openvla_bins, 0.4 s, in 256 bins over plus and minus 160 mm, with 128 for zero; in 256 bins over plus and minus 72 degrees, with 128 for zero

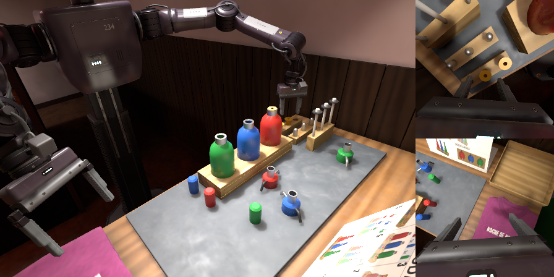R -221 145 427, 49 81 32, -36 52 -77, 110. L 354 -118 1033, 9 84 53, -100 8 3, 56. Base. Camera 585, -8 -84 -53

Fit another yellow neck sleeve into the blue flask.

128 128 128 128 128 128 255 127 129 127 128 128 128 131 128 128 128
